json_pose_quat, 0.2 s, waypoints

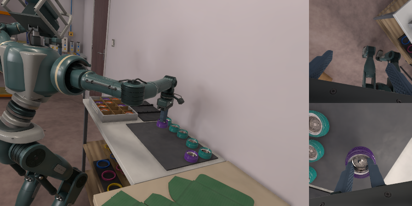R 331 -571 106, 0 -1 -100, -100 -2 0, 28. L 358 302 301, 0 0 -100, 0 -100 0, 110. Base. Camera -597 -900 499, 88 37 -30, 43 -89 15
{"right": {"position": [0.331, -0.571, 0.106], "rotation": [0.004, 0.714, -0.700, 0.001], "gripper": 0.028}, "left": {"position": [0.358, 0.302, 0.301], "rotation": [0.000, 1.000, 0.000, 0.000], "gripper": 0.110}, "base": [0.000, 0.000, 0.000]}

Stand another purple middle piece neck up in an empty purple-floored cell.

{"right": {"position": [0.356, -0.517, 0.106], "rotation": [0.002, 0.714, -0.700, 0.000], "gripper": 0.034}}
